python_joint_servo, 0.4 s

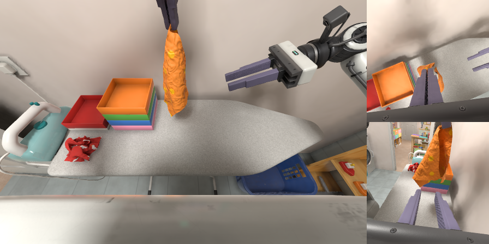R joints 50 58 -35 100 -51 75 123, 450 -141 1115, 0 92 -39, 100 0 0, 33. L joints 135 18 -97 85 -65 88 -127, 475 26 1252, 36 -9 -93, -25 -97 0, 2. Torso joints 384. Base. Head 0 55. Camera 142 0 1343, 57 0 -82, 0 -100 0
right.servo_j([0.876, 1.007, -0.607, 1.744, -0.890, 1.304, 2.139])
right.gripper.move(0.033)
left.servo_j([2.363, 0.311, -1.691, 1.485, -1.135, 1.534, -2.220])
left.gripper.move(0.002)
torso.move(0.384)
base.move(0.000, 0.000, 0.000)
head.move(0.001, 0.959)

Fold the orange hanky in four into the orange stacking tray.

left.servo_j([2.362, 0.311, -1.690, 1.485, -1.135, 1.534, -2.221])
left.gripper.move(0.000)
head.move(-0.001, 0.958)
